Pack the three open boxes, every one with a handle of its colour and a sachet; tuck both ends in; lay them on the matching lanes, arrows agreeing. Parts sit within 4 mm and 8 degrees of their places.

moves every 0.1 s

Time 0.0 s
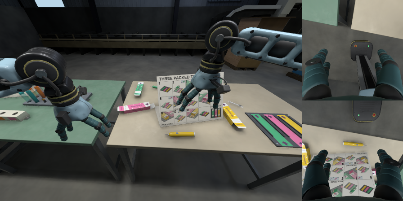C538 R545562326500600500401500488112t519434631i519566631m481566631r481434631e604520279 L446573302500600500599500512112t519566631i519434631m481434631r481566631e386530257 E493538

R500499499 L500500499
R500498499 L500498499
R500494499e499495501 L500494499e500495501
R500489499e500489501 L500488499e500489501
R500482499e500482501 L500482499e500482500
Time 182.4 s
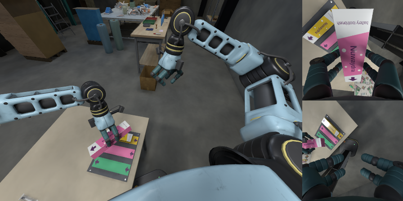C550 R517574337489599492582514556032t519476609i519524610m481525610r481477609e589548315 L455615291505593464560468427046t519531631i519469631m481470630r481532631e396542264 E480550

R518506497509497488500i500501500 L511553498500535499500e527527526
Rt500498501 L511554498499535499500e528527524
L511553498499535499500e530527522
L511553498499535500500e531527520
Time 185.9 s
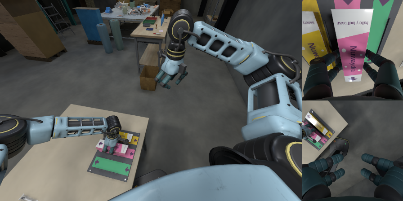C550 R521576336500600500581500559034t519475609i519525610m481525609r481475609e590545314 L441663294476596484480479404046t519531631i519469631m481470631r481532631e406562271 E480550

L497510492523500495500e471511475
L499510492523500495500e473514474
L500510493520500496500e479515477
L500510495516500496500
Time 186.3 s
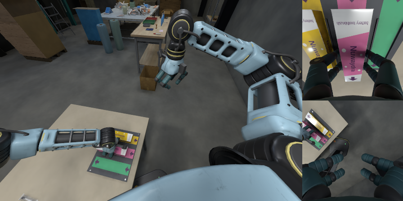C550 R521576336500600500581500559034t519475609i519525610m481525609r481475609e590545314 L441667293480598506479502402046t519531631i519469631m481470631r481532631e398566264 E480550

L501510497509500498500
L500509498
L501507499500500500500
L500505499
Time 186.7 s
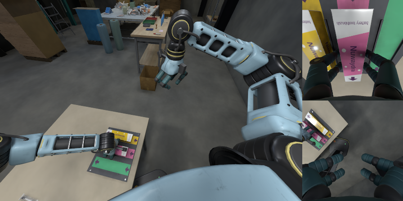C550 R521576336500600500581500559034t519475609i519525610m481525609r481475609e590545314 L441670293481598511479507402046t519531631i519469631m481470631r481532631e396568262 E480550

hold
hold
hold
hold
L500500500498500500500
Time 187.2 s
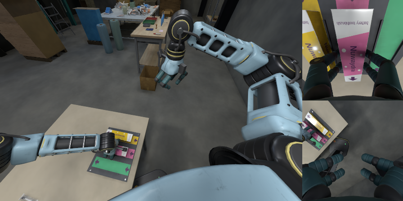C550 R521576336500600500581500559034t519475609i519525610m481525609r481475609e590545314 L441670293481598510479506402046t519531631i519469631m481470631r481532631e397569262 E480550

L500501500497501501500
L501502501495501501500
L501502500495501501500
L501502500496500501500
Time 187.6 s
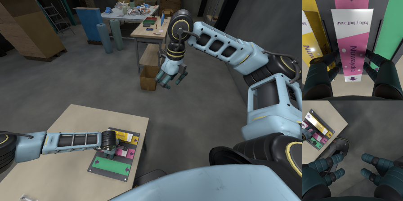C550 R521576336500600500581500559034t519475609i519525610m481525609r481475609e590545314 L441671293480598506478501402046t519531631i519469631m481470631r481532631e398569263 E480550

L500501500497500500500
L500500499498500500500
L500500499t500493499i500511497m500511498r500489498
Lt500498500i500504500m500504500r500496500
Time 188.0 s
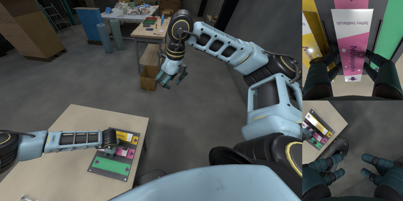C550 R521576336500600500581500559034t519475609i519525610m481525609r481475609e590545314 L441671293480598503478499402046t519531631i519469631m481469631r481532631e399569264 E480550

Lt500501500i500499500m500499500r500501500
Lt500503500i500497500m500497500r500503500
Lt500505500i500495500m500495500r500505500
hold
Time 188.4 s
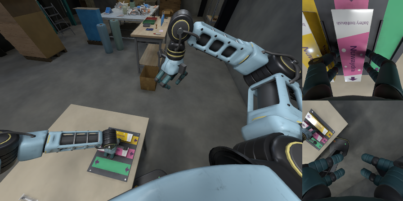C550 R521576336500600500581500559034t519475609i519525610m481525609r481475609e590545314 L441671293480598503478499402053t519535631i519465631m481466631r481535631e399569264 E480550

hold
Lm500498500
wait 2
L499488499
L499476499500498500500t500505500i500495500m500495500r500505500
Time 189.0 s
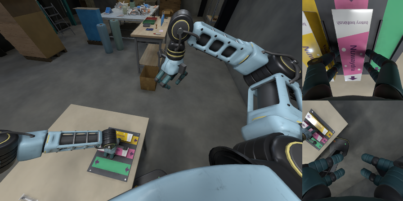C550 R521576336500600500581500559034t519475609i519525610m481525609r481475609e590545314 L441670293480598503479499402057t519537631i519463632m481463631r481537631e399569264 E480550

L499465500500494500500
L498460500500487500500
L497461500500477499500
L495463501500468499500
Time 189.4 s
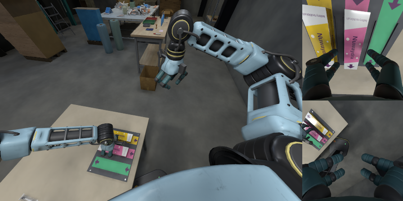C550 R521576336500600500581500559034t519475609i519525610m481525609r481475609e590545314 L440658293480598501493500400066t519541631i519459632m481459631r481542631e395563262 E480550

L493467501500459499500
L492470501500454499500
L492472501500451498500
L492473501501450498500
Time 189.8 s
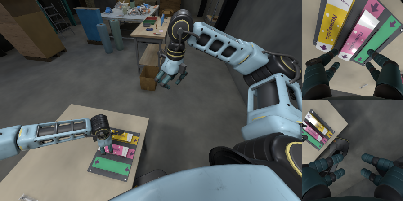C550 R521576336500600500581500559034t519475609i519525610m481525609r481475609e590545314 L438649294484598493539499408067t519541631i519458632m481459631r481542631e392560259 E480550

L492473501501449499500
L492473501501449499500
L492473501501449499500e490491488
L492473501501449499500
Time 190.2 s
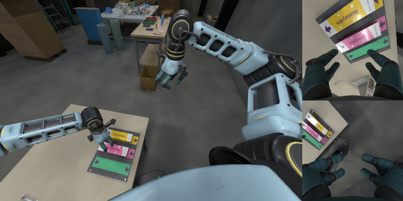C550 R521576336500600500581500559034t519475609i519525610m481525609r481475609e590545314 L436641294491599487581500441067t519541631i519458632m481459631r481542631e388559255 E480550

L492473501501449499500
L492473501502449500500
L492473501502449500500
L492473501502449500500
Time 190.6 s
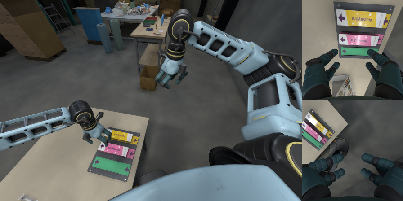C550 R521576336500600500581500559034t519475609i519525610m481525609r481475609e590545314 L434633295499599486600500491067t519541631i519458632m481459631r481542631e385556250 E480550

L491473501502449500500
L492473500501449500500
L492473500501449501500e491490483
L492473500501450501500e492489484
